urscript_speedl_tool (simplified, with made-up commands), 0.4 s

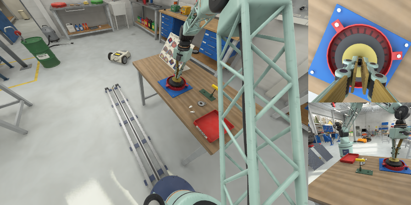R 216 583 783, 0 100 0, 76 0 -65, 8. Base. Camera 696, 0 78 62, 100 0 0

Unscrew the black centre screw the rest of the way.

speedl(in_tool([0.000, 0.000, 0.000, 0.00, 0.00, -0.67]), a=5)
rq_move(221)
set_base([0.000, 0.000, 0.000])
